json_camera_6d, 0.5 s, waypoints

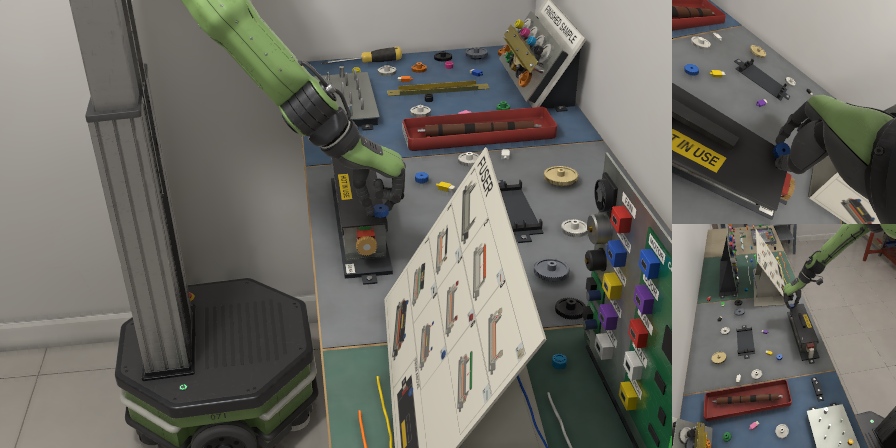R 74 -30 1439, 6 84 54, 100 -9 3, 8, tips 9 29 125, 22 59 125, 7 44 70, -10 41 62. Base. Camera 843, -6 -84 -53
{"arm": {"position": [0.074, -0.030, 1.439], "rotation": [-0.078, -0.534, 0.842, 0.995, -0.092, 0.034], "gripper": 0.008, "thumb": [0.009, 0.029, 0.125], "index": [0.022, 0.059, 0.125], "middle": [0.007, 0.044, 0.070], "ring": [-0.010, 0.041, 0.062]}, "base": [0.000, 0.000, 0.000]}

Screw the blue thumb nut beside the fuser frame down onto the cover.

{"arm": {"position": [0.074, -0.030, 1.439], "rotation": [-0.077, -0.534, 0.842, 0.995, -0.091, 0.033], "gripper": 0.009, "thumb": [0.017, 0.026, 0.124], "index": [0.015, 0.066, 0.125], "middle": [0.007, 0.044, 0.069], "ring": [-0.010, 0.041, 0.061]}, "base": [0.000, 0.000, 0.000]}
